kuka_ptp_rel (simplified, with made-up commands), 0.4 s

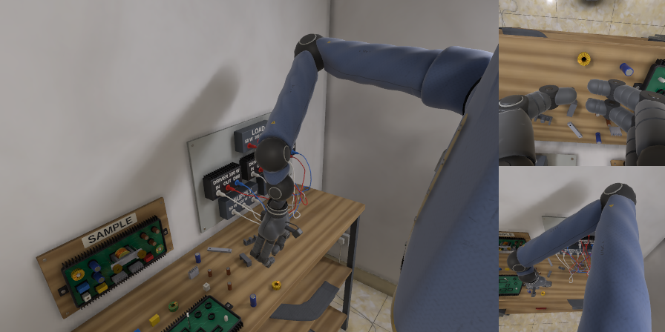R joints 100 20 -125 128 -62 -19 105, 553 -51 113, 15 -1 -99, 2 100 0, 13, tips 0 -19 158, 15 17 160, -15 17 160. Torso joints 828. Base. Camera 113 538 750, 60 -70 -40, -77 -63 -6

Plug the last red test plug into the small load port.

PTP_REL {A1 -1.99, A2 -0.84, A3 -0.96, A4 -1.18, A5 0.73, A6 -1.76, A7 -0.38}
GRIP(12.8)
